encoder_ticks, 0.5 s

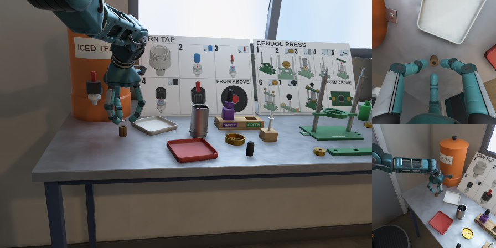R joints 14 27 51 35 -54 118, 561 -66 59, 0 0 -100, -84 -55 0, 32, tips 0 -25 152, 21 12 152, -21 12 152. Torso joints 832. Base. Camera -236 -262 334, 94 2 -34, 4 -100 5
2205,2354,2631,2450,1433,3388,32,0,-25,152,21,12,152,-21,12,152,832,0,0,2048

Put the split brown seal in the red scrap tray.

2206,2388,2503,2497,1507,3312,23,0,-19,152,17,9,152,-17,10,152,832,0,0,2048
